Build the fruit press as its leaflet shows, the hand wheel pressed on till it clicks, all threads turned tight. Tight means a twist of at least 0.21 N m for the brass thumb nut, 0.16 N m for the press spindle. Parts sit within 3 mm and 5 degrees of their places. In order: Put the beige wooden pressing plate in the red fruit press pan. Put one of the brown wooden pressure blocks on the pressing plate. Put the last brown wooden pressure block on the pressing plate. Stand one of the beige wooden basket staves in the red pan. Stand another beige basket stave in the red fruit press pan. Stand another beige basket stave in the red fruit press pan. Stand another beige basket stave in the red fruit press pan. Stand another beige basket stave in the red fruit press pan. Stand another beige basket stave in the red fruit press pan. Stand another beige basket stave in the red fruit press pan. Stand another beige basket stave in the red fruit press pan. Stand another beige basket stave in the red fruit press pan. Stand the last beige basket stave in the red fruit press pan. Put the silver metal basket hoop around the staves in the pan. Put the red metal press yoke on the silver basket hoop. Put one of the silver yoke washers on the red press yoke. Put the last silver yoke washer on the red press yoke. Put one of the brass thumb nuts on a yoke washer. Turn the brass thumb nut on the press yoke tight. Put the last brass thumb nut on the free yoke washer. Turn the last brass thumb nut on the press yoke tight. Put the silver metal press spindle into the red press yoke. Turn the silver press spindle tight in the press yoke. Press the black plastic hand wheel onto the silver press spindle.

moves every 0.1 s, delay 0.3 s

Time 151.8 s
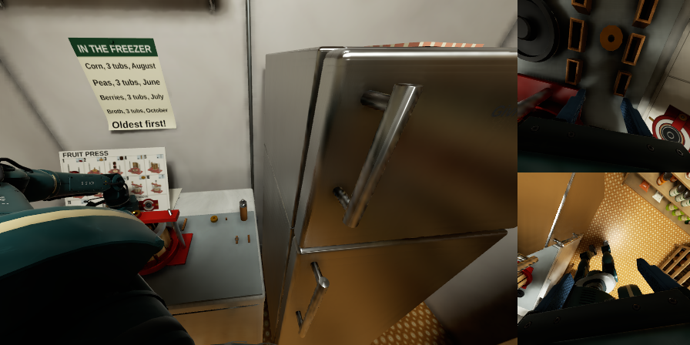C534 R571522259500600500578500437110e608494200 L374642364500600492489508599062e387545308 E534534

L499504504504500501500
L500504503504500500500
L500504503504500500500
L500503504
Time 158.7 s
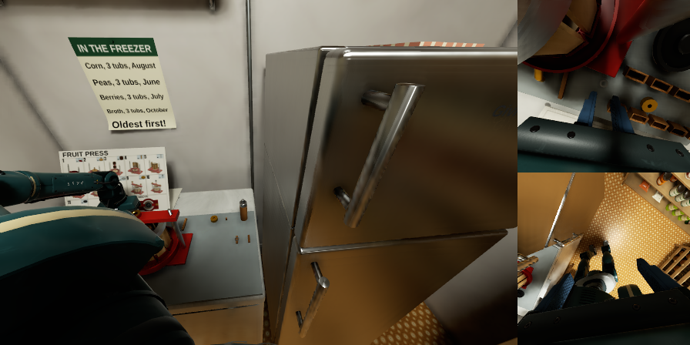C534 R571522259500600500578500437110e608494200 L375637363500600500405500468025e383542300 E534534

L500501499
hold
hold
hold
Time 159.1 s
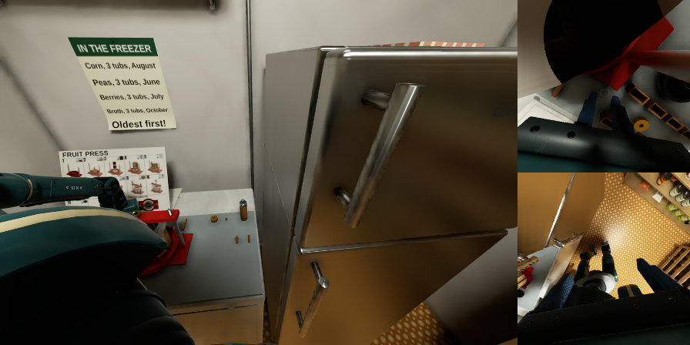C534 R571522259500600500578500437110e608494200 L377640360500600500415500448025e383541299 E534534

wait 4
L501506500
L501512500
L500512500
L500509500
L500505500
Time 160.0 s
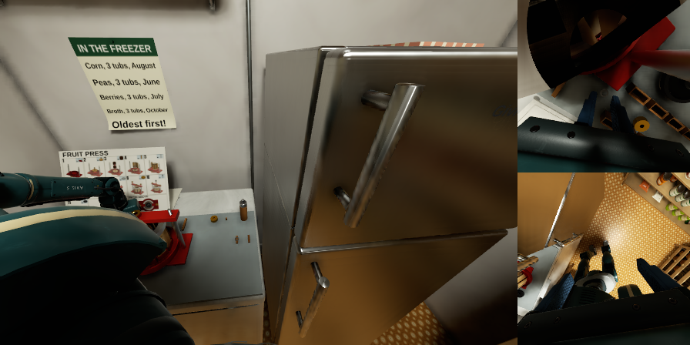C534 R571522259500600500578500437110e608494200 L377642360500600500415500448025e384542301 E534534

hold
hold
L500502500500500500475
hold
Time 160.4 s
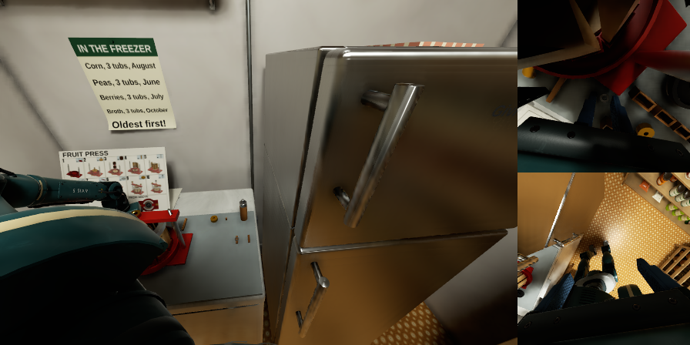C534 R571522259500600500578500437110e608494200 L377644361500600501415500448025e384543302 E534534

hold
hold
hold
hold
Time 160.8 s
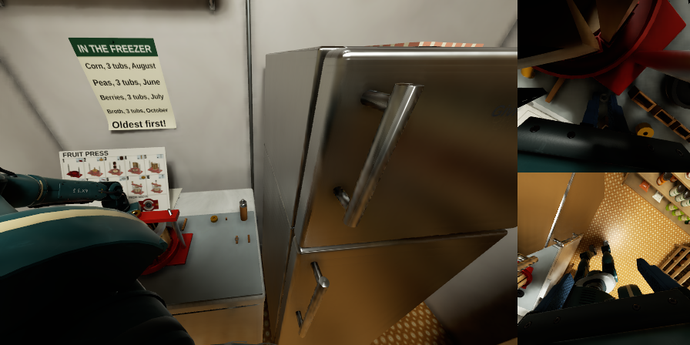C534 R571522259500600500578500437110e608494200 L377644361499600500415500448015e384543302 E534534

L500492500
L501479500
L500460500e491492479
L500445499e490491473
L501439495e491489472
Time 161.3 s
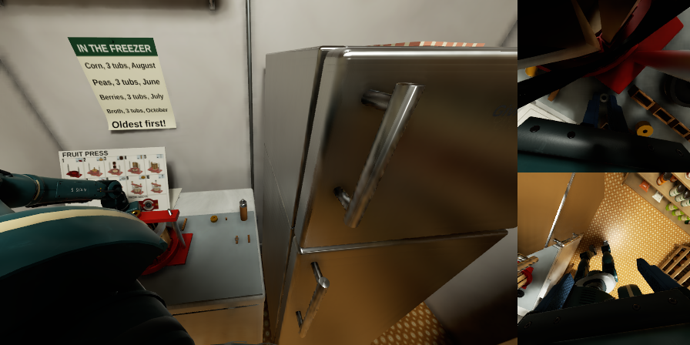C534 R571522259500600500578500437110e608494200 L377640360500600501415500448015e383541299 E534534

L501438490e492490470
L502439483
L504442476
L505446470
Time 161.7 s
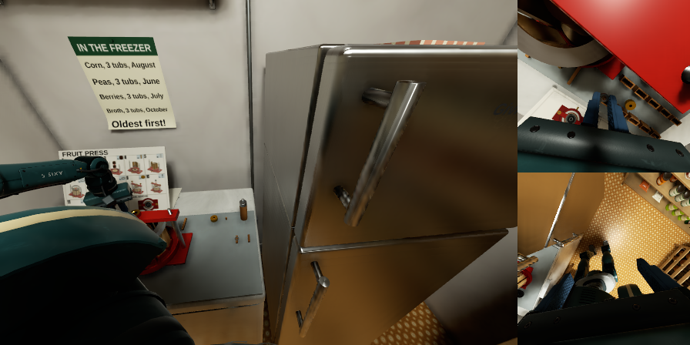C534 R571522259500600500578500437110e608494200 L377614358500600501415500448015e379537286 E534534

L505453468
L504470473e500493473
L503488481e500499482
L502506490
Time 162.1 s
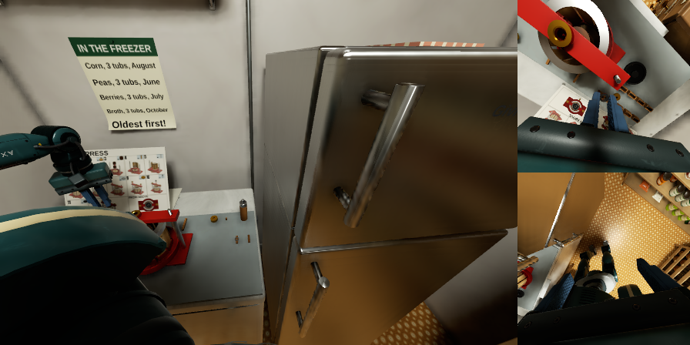C534 R571522259500600500578500437110e608494200 L379591346500600501415500448015e378530271 E534534

L501516496
L500512499
L500504500
hold
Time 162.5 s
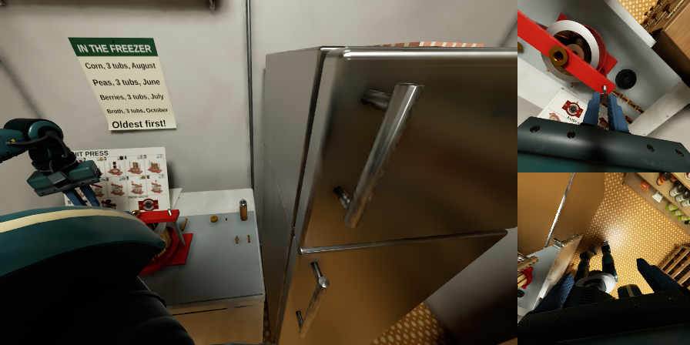C534 R571522259500600500578500437110e608494200 L380591341500600500415500448015e378530266 E534534

hold
L500502500
L500504500
L500504500
L500503500
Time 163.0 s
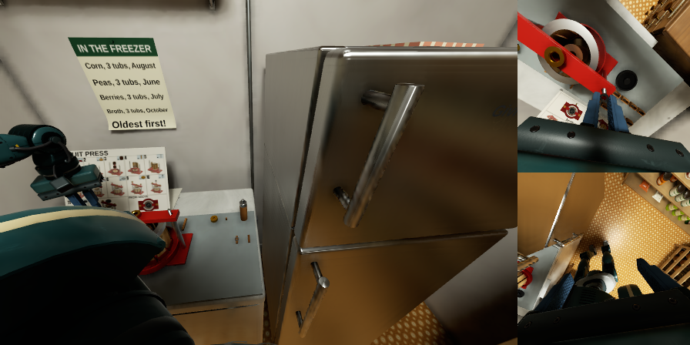C534 R571522259500600500578500437110e608494200 L380592341500600500415500448015e378530266 E534534

L500503500
L500503500
L500503500
L500503500
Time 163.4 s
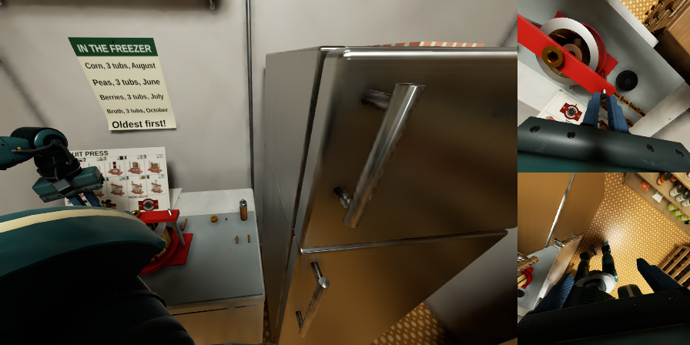C534 R571522259500600500578500437110e608494200 L380594341500600500415500448015e378530266 E534534

hold
hold
hold
L500505500
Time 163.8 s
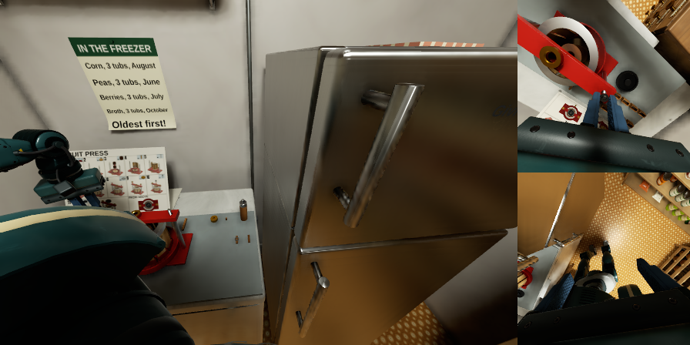C534 R571522259500600500578500437110e608494200 L380595341500600500415500448015e378530266 E534534

L500510500
L500509501
L500506500
L500503500
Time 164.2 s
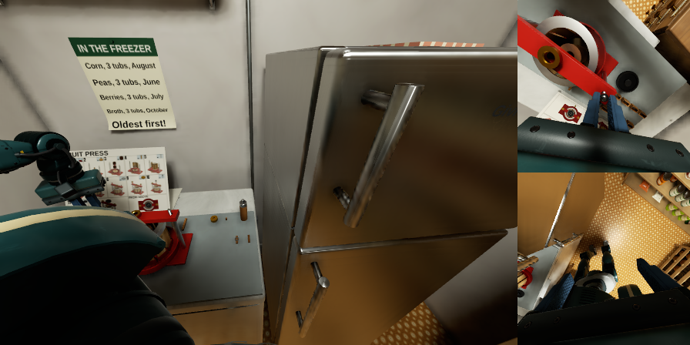C534 R571522259500600500578500437110e608494200 L380597341500600500415500448015e378531267 E534534

hold
hold
L500500500500500500511
hold
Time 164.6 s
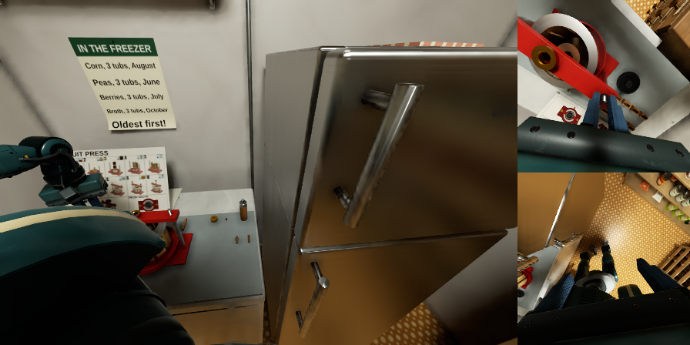C534 R571522259500600500578500437110e608494200 L380599341500600500415500448015e378531267 E534534

hold
hold
L500498500
L500489500
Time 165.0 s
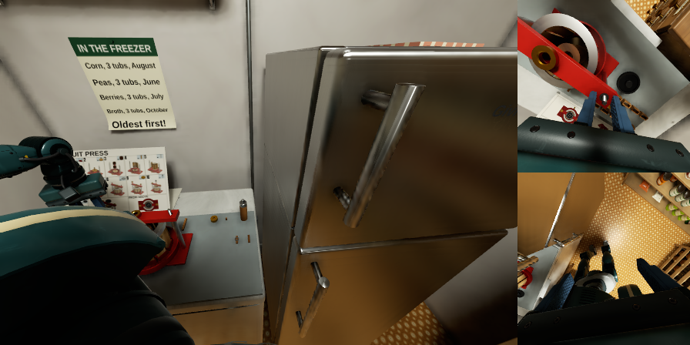C534 R571522259500600500578500437110e608494200 L380599341500600500415500448026e378531267 E534534

L501480499e500500497
L507476495500501500500
L516479490500502500504
L532494481500504500500
L545510474500505500500e502499482
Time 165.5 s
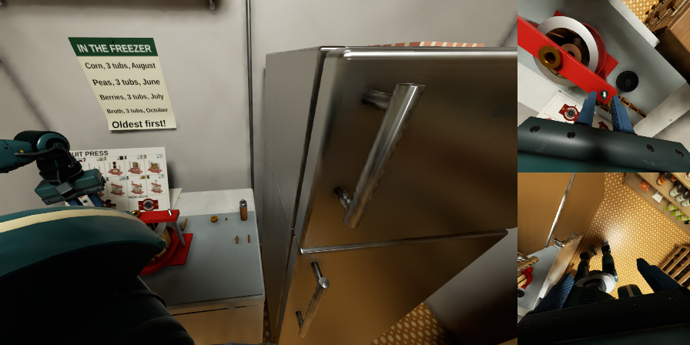C534 R571522259500600500578500437110e608494200 L381593340500600501415500448026e378530265 E534534

L554518473500506500500e501502487
L558520479500507499500e500502501
L560522488499507499500e497503518
L561524498499508499500e497506539
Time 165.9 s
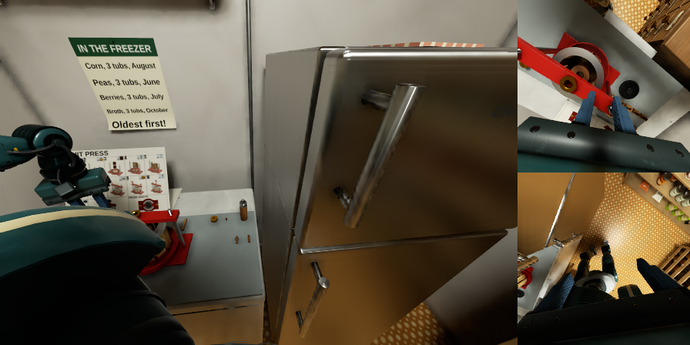C534 R571522259500600500578500437110e608494200 L393591333500600501412500453030e379529260 E534534

L561524509500508499500e499510556
L559523517500508500500e505515569
L557522524500507500500e513519575
L556521528500507499500e522523573
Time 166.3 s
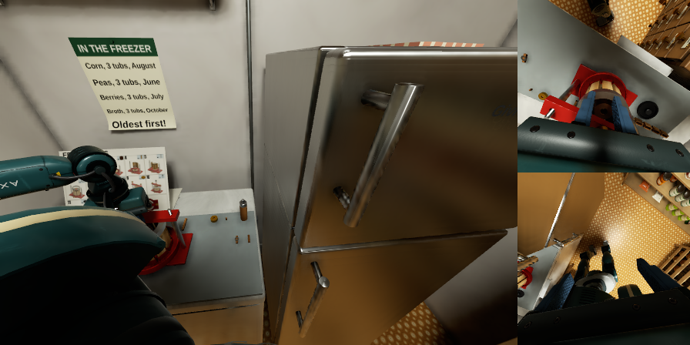C534 R571522259500600500578500437110e608494200 L423602328500600500407500464030e378532274 E534534

L555521529500507499500
L555522528500507500500
L556522529501508500500
L553524528501507499500e543523547
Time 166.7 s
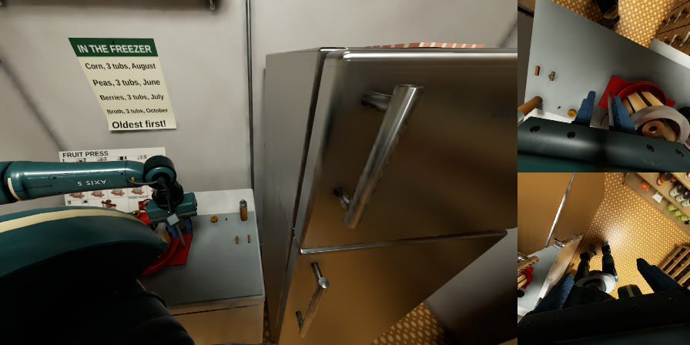C534 R571522259500600500578500437110e608494200 L448612339500600500403500475030e387541306 E534534

L543534523500506499500
L531542517500504500500
L515539509501502500500
L504528503
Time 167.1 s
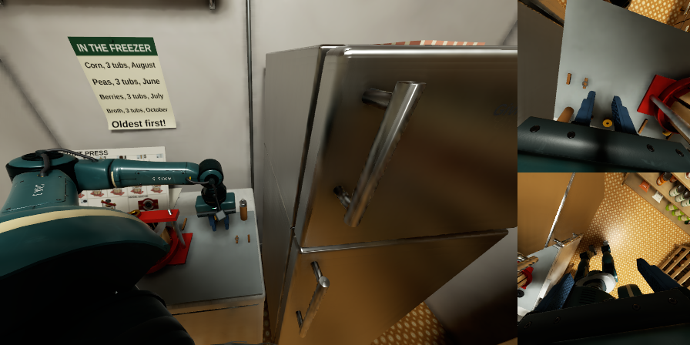C534 R571522259500600500578500437110e608494200 L471623352500600500401500485030e405553328 E534534

L499514500
hold
L499500500500501500500
hold
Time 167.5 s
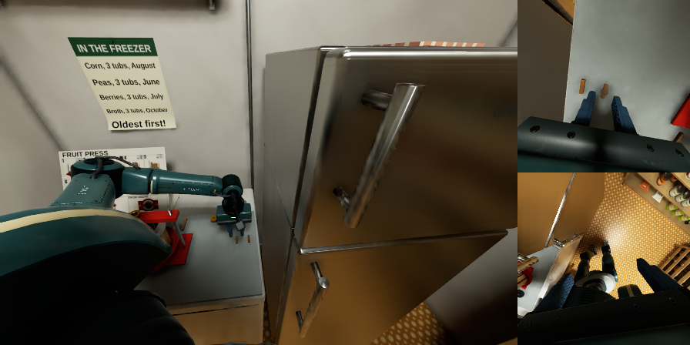C534 R571522259500600500578500437110e608494200 L478638355500600500401500488030e411558331 E534534

hold
L500504501
L500509501
L500511501
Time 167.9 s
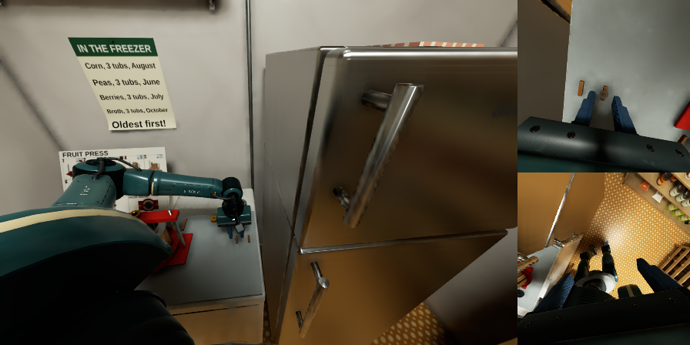C534 R571522259500600500578500437110e608494200 L477638355500600500401500489030e411558331 E534534

L500510501
hold
L500502500500500500470
hold
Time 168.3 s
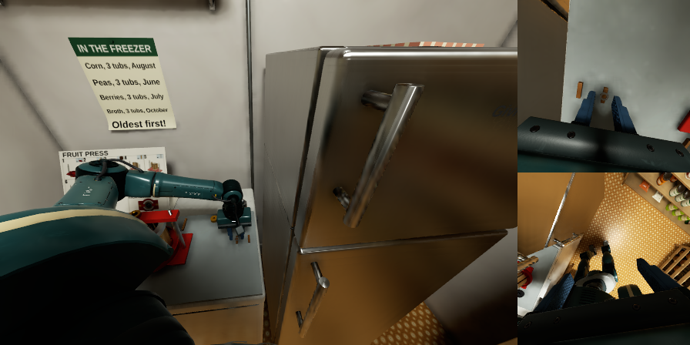C534 R571522259500600500578500437110e608494200 L477642355500600501401500489030e412560331 E534534

hold
hold
L500498500
L499490500
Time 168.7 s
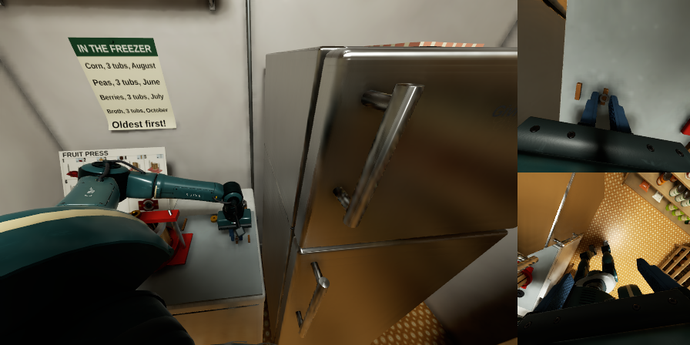C534 R571522259500600500578500437110e608494200 L477643355500600501401500489015e412560331 E534534

L497480499
L487468497
L475457496
L466454493
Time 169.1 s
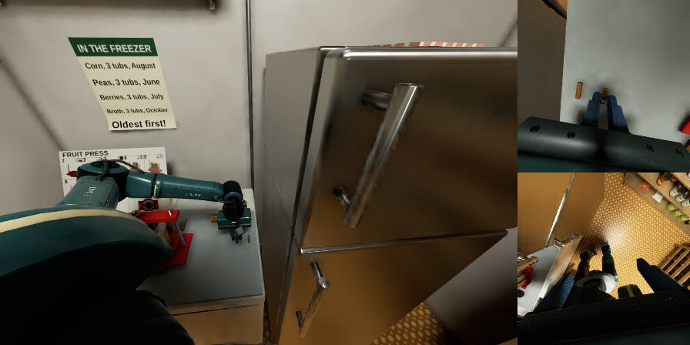C534 R571522259500600500578500437110e608494200 L477640355500600500401500489015e411558331 E534534

L461455492
L459456492
L458456492
L459456492
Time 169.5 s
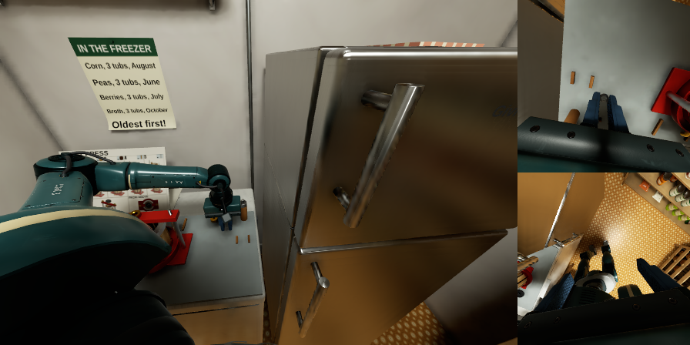C534 R571522259500600500578500437110e608494200 L465621353500600501401500489015e397548320 E534534

L459456492e478489462
L461458492e482495464
L464463493
L471478495
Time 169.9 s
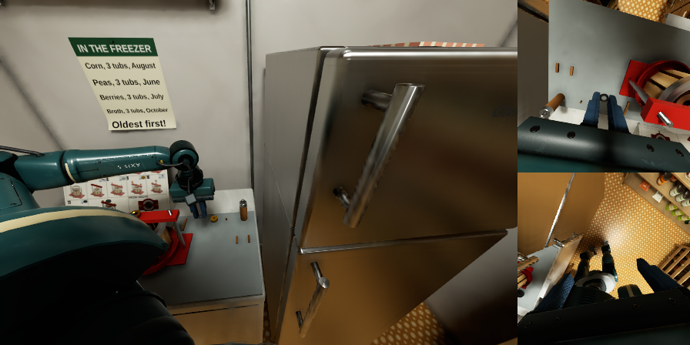C534 R571522259500600500578500437110e608494200 L447601349500600501401500489015e385540303 E534534

L480494496
L490508498
L496515500
L499511501
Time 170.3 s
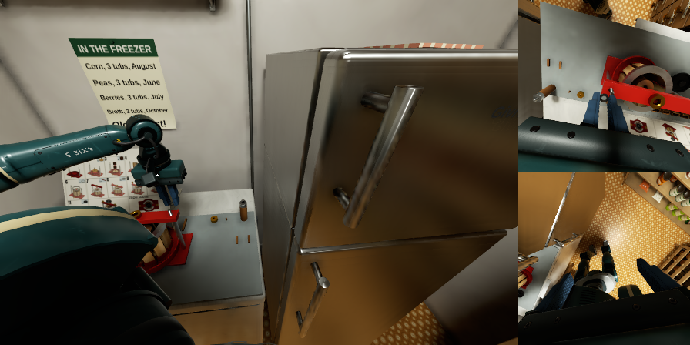C534 R571522259500600500578500437110e608494200 L433589346501600500401501489015e380539292 E534534

L500504500
hold
hold
L501502501
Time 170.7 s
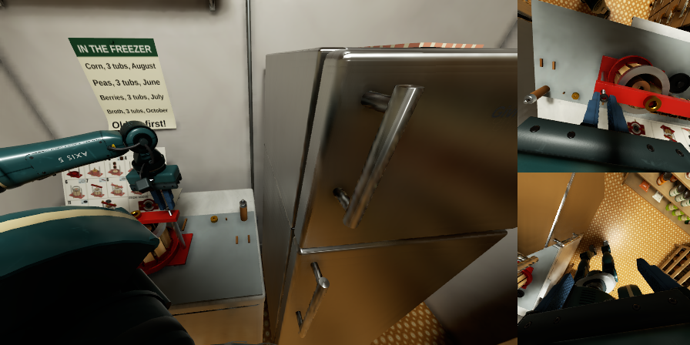C534 R571522259500600500578500437110e608494200 L431593346500600500401500489015e380539291 E534534

L501504501
L500504501
L500503501
L500503500
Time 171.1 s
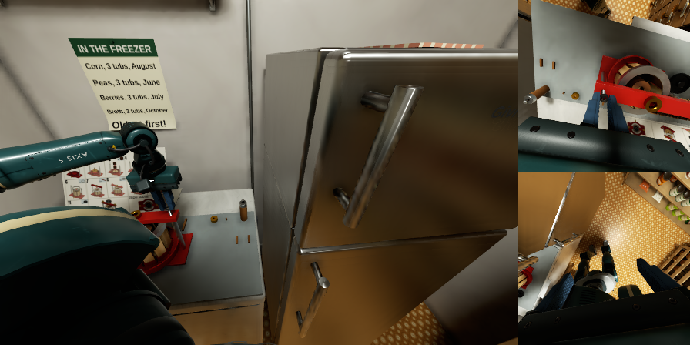C534 R571522259500600500578500437110e608494200 L431593346500600500401500489015e380539291 E534534

L500504500
L500507500
L500509500
L500509500
